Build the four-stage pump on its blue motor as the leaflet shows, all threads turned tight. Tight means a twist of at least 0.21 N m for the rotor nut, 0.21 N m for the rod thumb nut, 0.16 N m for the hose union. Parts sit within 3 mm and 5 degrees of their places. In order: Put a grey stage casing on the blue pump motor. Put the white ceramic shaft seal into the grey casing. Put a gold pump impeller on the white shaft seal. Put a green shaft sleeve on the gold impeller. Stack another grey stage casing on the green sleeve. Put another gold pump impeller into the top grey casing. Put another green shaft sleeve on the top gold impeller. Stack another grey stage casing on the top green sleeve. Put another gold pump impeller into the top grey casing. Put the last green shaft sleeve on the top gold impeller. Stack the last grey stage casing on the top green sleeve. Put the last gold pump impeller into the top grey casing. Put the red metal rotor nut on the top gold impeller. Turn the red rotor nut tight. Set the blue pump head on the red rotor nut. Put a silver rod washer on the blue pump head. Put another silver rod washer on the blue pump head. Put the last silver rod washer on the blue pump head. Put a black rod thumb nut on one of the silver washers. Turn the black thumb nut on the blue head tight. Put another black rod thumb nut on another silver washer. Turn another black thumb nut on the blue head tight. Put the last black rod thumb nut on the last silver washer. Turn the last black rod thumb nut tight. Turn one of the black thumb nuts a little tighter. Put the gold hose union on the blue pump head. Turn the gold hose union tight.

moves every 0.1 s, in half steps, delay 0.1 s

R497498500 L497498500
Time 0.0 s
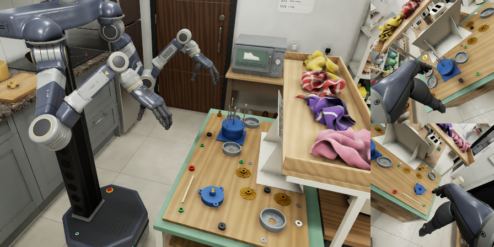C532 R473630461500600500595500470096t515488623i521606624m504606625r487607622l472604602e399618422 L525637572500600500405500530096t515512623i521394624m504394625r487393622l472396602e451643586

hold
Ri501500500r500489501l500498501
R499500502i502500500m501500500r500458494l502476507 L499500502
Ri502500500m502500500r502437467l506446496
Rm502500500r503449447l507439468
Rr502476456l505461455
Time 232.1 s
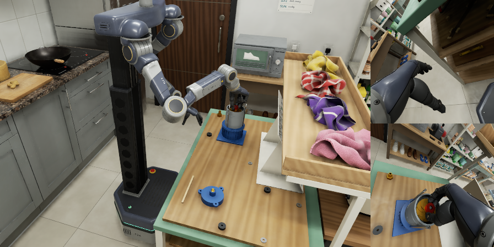C532 R566664555500600499563501578026t514527625i524568625m506567625r491540561l479539555e493631490 L515747644500600500400500501096t515512623i521394624m504394625r487393622l472396602e433643647

R499498502500400500500t501501500m500499500r500500503l500500503
R499498502503412500500t501506500i500496500m500495500r499500505l500500505e557458528
R497498503503430500500i500496500
R497498500501470498500t501501500i500496500m500495500
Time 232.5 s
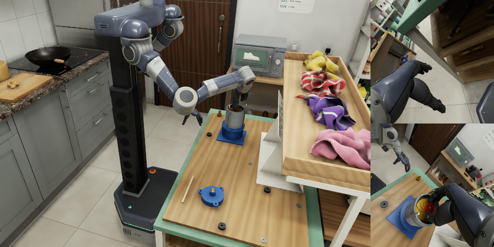C532 R567664555500600500499500600023t515528625i524566625m506565625r490540565l479539558e505623495 L515747644500600500400500501096t515512623i521394624m504394625r487393622l472396602e433643647

R497498500500518500500t500504499i499500500m500499500
R497500500498558499500t500512497i499497499m500497498r500500499l500500499
R496500499498586499500t501518495i499495498m500494497r500500497l501500497e444534465
R496500499500598500500t502520494i499492498m500492497
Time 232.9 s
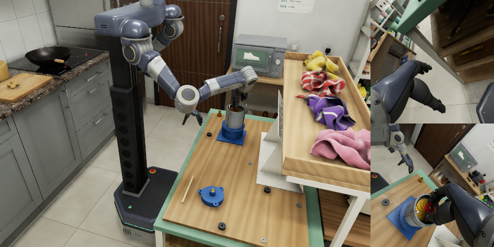C532 R566664555500600499520501598021t514529625i524565625m506564625r490540565l478539559e497627491 L515747644500600500400500501096t515512623i521394624m504394625r487393622l472396602e433643647

R497500500501598498500r500500497l501501497
R497498503501598498500t504517495i499491498m499491497r500500497l501500498
R497498503500598500500l500500498
R500498503500590500500i498491497r500500497l500500498
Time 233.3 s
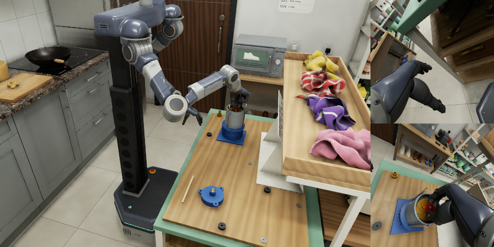C532 R566664555500600500581500559019t513530624i524565625m506564625r490540561l479540555e489635490 L515747644500600500400500501096t515512623i521394624m504394625r487393622l472396602e433643647

R500498503500572500500e510516526
R500498503500538500500t503510498i499495499m500496499r500500499
R499498502500492500500t500501500i501500500m500501500r500500501l500500501
R499498502500452500500t500499500i501502500m500502500
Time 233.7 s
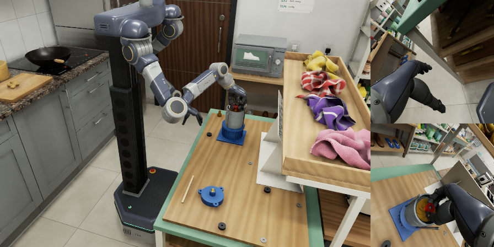C532 R566664555500600500598500522020t513529625i524565625m505563625r490540559l479540554e490637493 L515747644500600500400500502096t515512623i521394624m504394625r487393622l472396602e433643647

R499500502499422502500t500499499i500503500m500504500
R497500500499406502500t500498499i500504500m500504500
R498500499500402500500i500502500
R500498500501402498500t500498500i500501500
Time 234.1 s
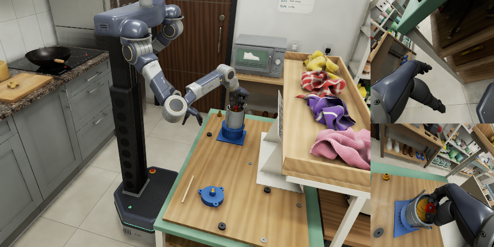C532 R566664555499600499568501573026t514527624i525568625m505567625r490540560l478540555e492630488 L515747644500600500400500501096t515512623i521394624m504394625r487393622l472396602e433643647

R499498502500400500500r500500502l501500502
R499498502500404500500t501499500i499500500m501500500r500501503l501499503
R499498502503422500500r500501503l501499504e553464533
R497498500503446500500t501500500r500500503l500500502
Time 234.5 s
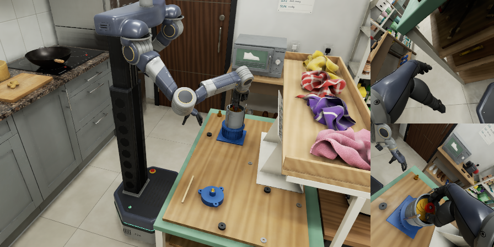C532 R566664555500600500504500600028t514525624i524569625m506568625r490540563l479539557e504623494 L515747644500600500400500501096t515512623i521394624m504394625r487393622l472396602e433643647

R497498500500474500500r500500502l500500502
R497498500r500500502
hold
R498500499500500500500
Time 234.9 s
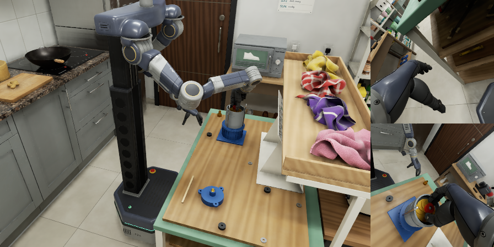C532 R566664555500600500486500599028t515525624i524569625m506568625r490540566l479539560e506621496 L515747644500600500400500501096t515512623i521394624m504394625r487393622l472396602e433643647

R498500499
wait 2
R497500500
Rt500505500i500495500m500495500
hold
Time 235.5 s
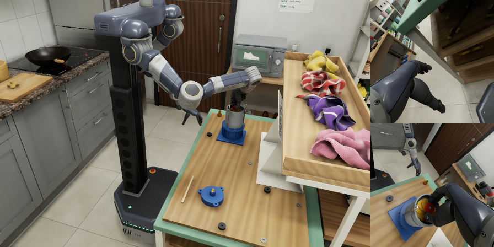C532 R566664555500600500486500599028t515525624i524568625m506568625r490540566l479539560e506621496 L515747644500600500400500501096t515512623i521394624m504394625r487393622l472396602e433643647

R497500500498506499500t500505500i500495500m500495500
R497500500498526499500t500499500i500499500
R497500500500550500500t501506498i499498499m500497498l500500499
R498500499500576500500t502513496i499495498m500495497r500500497l500500498e449528464
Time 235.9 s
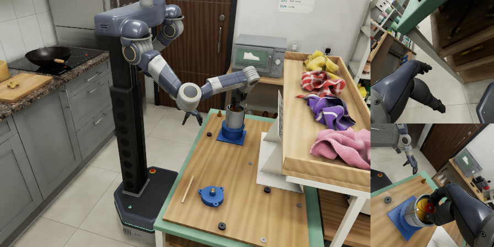C532 R566664555500600499506501600022t514527624i524564625m506563626r490540566l479539560e502624493 L515747644500600500400500501096t515512623i521394624m504394625r487393622l472396602e433643647

R498500499500594500500t503519495i499492498m500493497l501500497
R497498500501598498500r500500497
R496498502501596498500i499492498r500500497l501501497
R497498503500594500500t503516495m499492497r500500497
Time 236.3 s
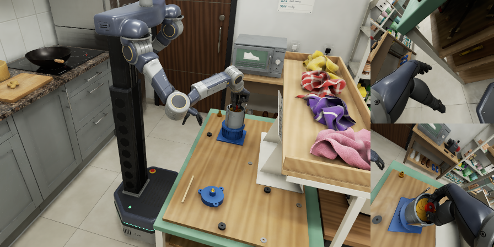C532 R566664555500600500570500572019t514530624i524564625m507563625r490540562l479539556e491631488 L515747644500600500400500501096t515512623i521394624m504394625r487393622l472396602e433643647

R497498503500592500500r500500497l500500498e495522516
R497498503500578500500r500500497l500500498
R499498504500560500500t503514496i499493498m500494497
R500498503500520500500t501506499i499497499m500497499r500501500l500501500
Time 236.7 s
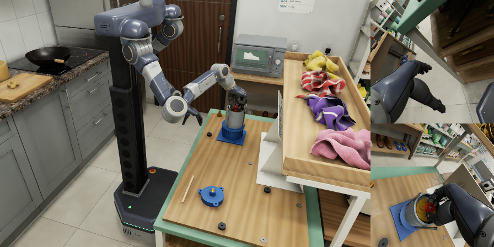C532 R566664555500600500598500521019t514529624i524564625m506563625r490540559l479540553e491635492 L515747644500600500400500501096t515512623i521394624m504394625r487393622l472396602e433643647

R499498502500476500500t501500500i500501500m500501500r500500502l500500501
R499498502499438502500t500499500i500503500m500502500
R499500502499416502500t500498500i500504500m500504500e505464468
R498500499500408500500i500503500
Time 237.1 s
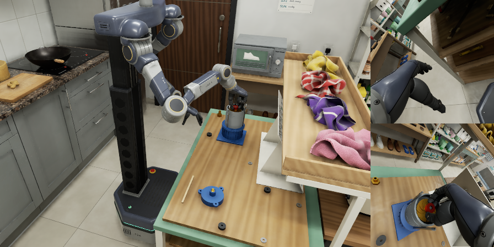C532 R566664555500600500582501557024t514527624i524567625m506565625r490540561l478540554e491631488 L515747644500600500400500501096t515512623i521394624m504394625r487393622l472396602e433643647

R498500499500408500500m500502500
R500498500500406500500
R499498502500400500500
R497498503500406500500t501506500i500495500m500496500r500500505l500499505
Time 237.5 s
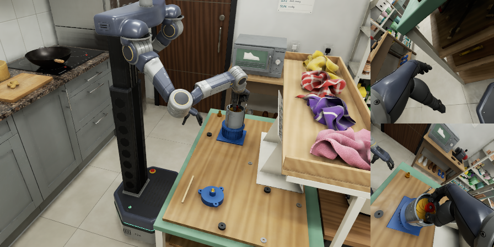C532 R566664555500600499524501597027t514526624i524568625m506567625r490540561l478540554e499624490 L515747644500600500400500501096t515512623i521394624m504394625r487393622l472396602e433643647

R497498503501426498500
R497498500501462498500t501501500i500495500m500495500
R497498500500510500500t500502499i500499500m501500500e495500493
R497500500500550500500t499509498i499497499m500498499e467516471
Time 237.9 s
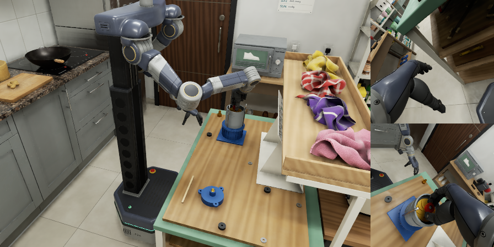C532 R567664555500600500497500600023t516526625i524564626m506564626r490540566l478539559e504621493 L515747644500600500400500501096t515512623i521394624m504394625r487393622l472396602e433643647

R497500497500580500500t500516496i499495498m500495498r500500497l501501498
R496500499500596500500t502520494i499492497m499492496
R497500500500598500500l501501497
R499498502501594498500i498491498m500491497r500500497
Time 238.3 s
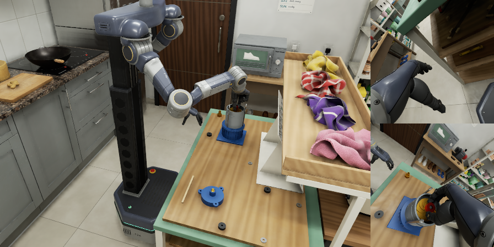C532 R566665555500600499559501581019t514530624i525564625m506564625r490540563l479540557e493628487 L515747644500600500400500501096t515512623i521394624m504394625r487393622l472396602e433643647

R497498503501594498500l500500498
R499498504500592500500t504517495r500500497l500500498e499520517
R500498503500576500500
R500498503500552500500t503513497i499493498m500494498l500500499
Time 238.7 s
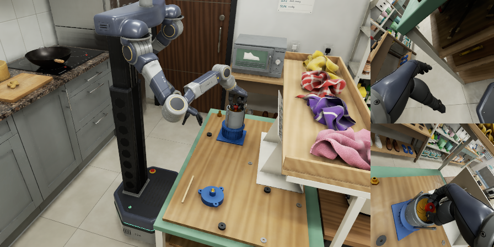C532 R566664555500600500596500529019t514529624i524564625m506563625r491540560l479540555e491633489 L515747644500600500400500501096t515512623i521394624m504394625r487393622l472396602e433643647

R499498502500510500500t501505499i500498499m500498499r500500501
R499498502497468500500t500500499i500501500m500501500l500500501
R499500502497434500500t500499499i500503500m500503500
R499500502499414502500t500498500i500504500m500504500
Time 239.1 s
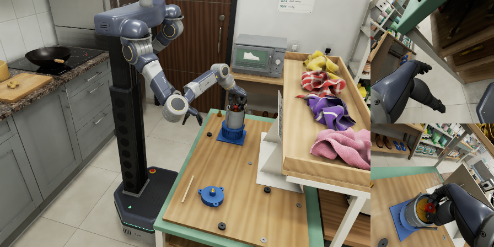C532 R566665555500600499589500545023t514527624i524565625m506565625r491540561l479540555e491631488 L515747644500600500400500501096t515512623i521394624m504394625r487393622l472396602e433643647

R498498499500408500500i500504500m500503500
R498498499502406501500t499499500
R500498500502404501500r500500501l500500501
R500498500500400500500t501502500i499499500m500499500r500500504l500499504
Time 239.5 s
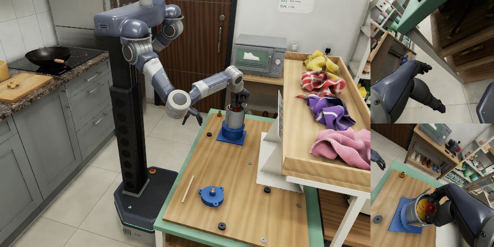C532 R566665555500600499539501592028t514525624i524569625m506568625r491540561l478540555e496625488 L515747644500600500400500501096t515512623i521394624m504394625r487393622l472396602e433643647

R499498502500410500500t501505500i499495500m500495500r499500505e556464535
R497498503503432500500
R496498502501472498500t501502500i500495500m500495500
R497498500500518500500t501500500i500499500m500495500
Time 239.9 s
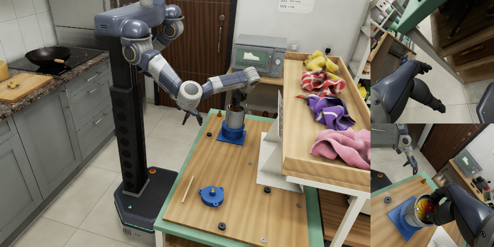C532 R567664555500600500492500600022t515527625i524565626m506563626r490540566l478539559e505620493 L515747644500600500400500501096t515512623i521394624m504394625r487393622l472396602e433643647

R496500499500558500500m500494500
R497500497498586499500t501507498i500497499m500498499e446524459
R496500499500596500500t502515496i499493498m500496497r500501498l501501498e446530469
R496500499500596500500t502520494i499491497m500493495r500500497e452544489
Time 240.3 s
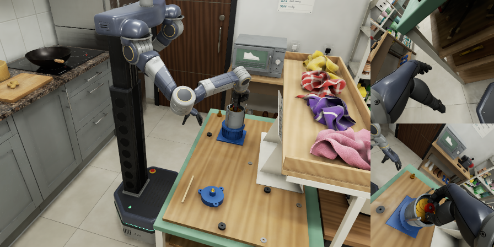C532 R567665555500600499546501589020t514528624i524564625m506563626r490540565l478539559e495625487 L515747644500600500400500501096t515512623i521394624m504394625r487393622l472396602e433642647

R496498502501594498500t503518495m500491496l501501497
R497498503500594497500r500500497
R497498503498590499500t504517495r500500497l500500498
R497496503501574498500l500500498
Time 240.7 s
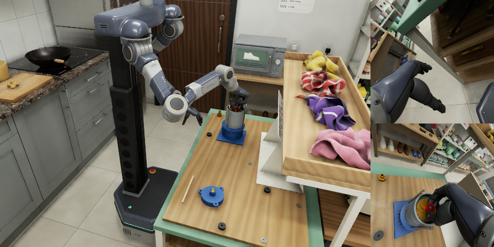C532 R566665555500600499589501546019t513529624i524563625m506562625r490540562l479540556e490631488 L515747644500600500400500501096t515512623i521394624m504394625r487393622l472396602e433643647

R497496503501546498500t503511498i499494499m500494498
R497496503498502499500t501503500i500499500m500499500r500500501l500500501
R497498503498460499500t500499500i500501500m500501500
R497498503500430500500t500498500i500502500m500503500
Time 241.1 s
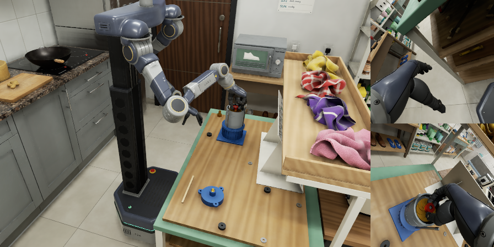C532 R566665555500600500594500534021t514528625i524564626m506563626r490540562l478540556e491634490 L515747644500600500400500501096t515512623i521394624m504394625r487393622l472396602e433643647

R497498500500414500500t499497499i500504499m500504499
R498500499500408500500
R500500500500406500500t500499500i500502500
R499498502500402500500m500502500r500500501l501500501
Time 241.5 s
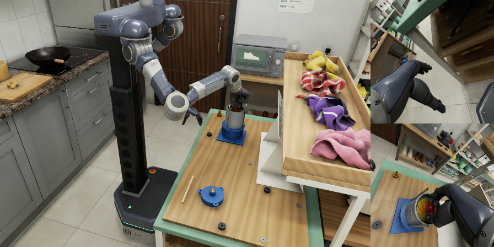C532 R566665555500600499552501585028t513525624i524568625m506567625r490540562l478540556e494627487 L515747644500600500400500501096t515512623i521394624m504394625r487393622l472396602e433643647

R499498502502400501500t502502500m500498500r500500504l501499504
R497496503503414500500t502505500i499496500m500496500e555464534
R497496503501438498500t501505500i499495500
R497498500500480500500t500499500i500495500m500496500
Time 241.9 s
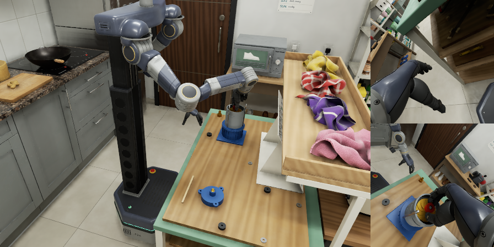C532 R567664555500600500493500600023t515527625i524565625m506565625r490540566l479539560e505620494 L515747644500600500400500501096t515512623i521394624m504394625r487393622l472396602e433643647

R497498500500526500500t500501500i501500500m500500501
R497500497498564499500t500508498i500499499m500498499r500500499l500500499
R497502497498590499500t501515496i499496498m500495497r500500497l500500497e443530459
R497500500501598498500t502518495i498492498m499492496l501500497
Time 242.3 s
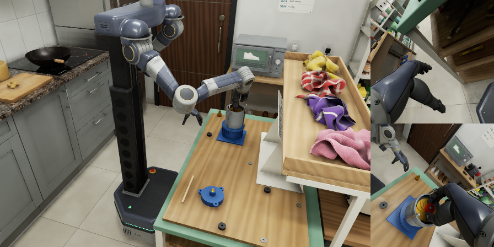C532 R567665555500600499533501594020t514529624i524565625m506563625r490540565l479539559e497625488 L515747644500600500400500501096t515512623i521394624m504394625r487393622l472396602e433643647

R496498502501594498500i498491498r500500497e454546493
R497498503500594500500t504515496r500500497l501501497
R497498503500598500500
R497498503501588498500t505515496r500500497l500500498
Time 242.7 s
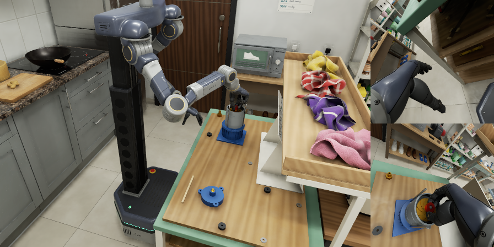C532 R566665555499600500587501549019t513530624i524565625m505562624r490540561l479540555e490633489 L515747644500600500400500501096t515512623i521394624m504394625r487393622l472396602e433643647

R497498503501570498500r500501497l500500498
R500498503498544499500
R500496503498520499500
Rr500501498l500501498
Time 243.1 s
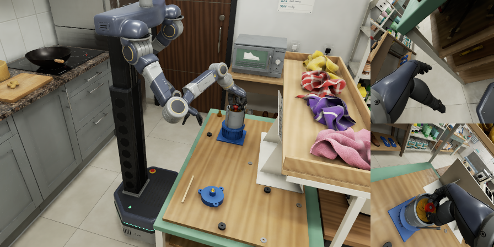C532 R566665555501600500599499515019t514529624i523564625m505562624r490541558l479540553e491637494 L515747644500600500400500502096t515512623i521394624m504394625r487393622l472396602e433643647

hold
hold
R499498504499476502500t502508498i499496499m500498499
R499498504499452502500t499500500i500499500m500499500r500500501l500499501
R497498503500428500500t500499500i500501500m500502500
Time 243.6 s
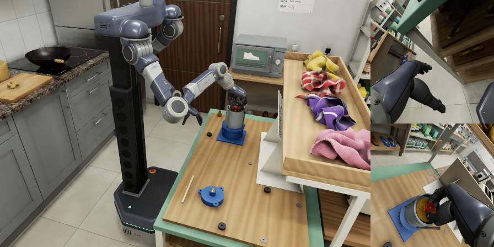C532 R566665555500600500598500521019t514529624i523564625m505562624r490541557l478541551e491636493 L515747644500600500400500501096t515512623i521394624m504394625r487393622l472396602e433643647

R497498503500410500500t500498500i500503500m500503500
R497500500500406500500t501498500i500503500m500503500
R498500499500406500500
R498498499500402500500
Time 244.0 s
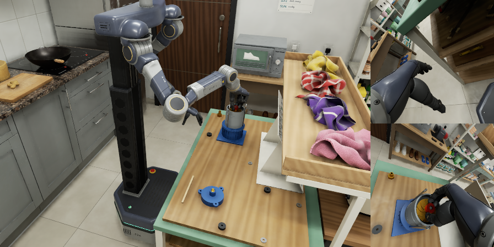C532 R566665555500600499568501574025t514526624i523567626m505565624r490541558l478540552e492630488 L515747644500600500400500501096t515512623i521394624m504394625r487393622l472396602e433643647

R499498502500400500500t501503500i500498500m501500501r500499506l501499506
R497498503502412501500t501506500i500494500m501497501r500499508l501499507e558460534
R497498503503434500500
R497498500501476498500t500501500i500494500m500498500
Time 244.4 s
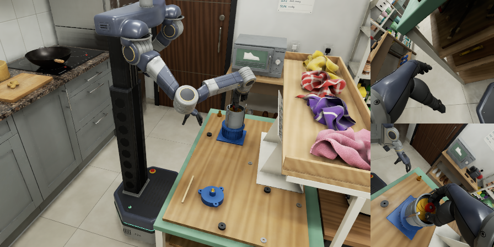C532 R567665555499600500498500600022t515527625i524565626m506565626r490540564l479539558e505621494 L515747644500600500400500501096t515512623i521394624m504394625r487393622l472396602e433643647

R497498500498522499500t499506498i500497499m500498499
R498500499498560499500t500514496i499495498m500495498r500500498l500501498
R497500497500588500500t501520494i499493497m500492496r500500497l501500497e445528460
R498498499500598500500i498492497l501500497
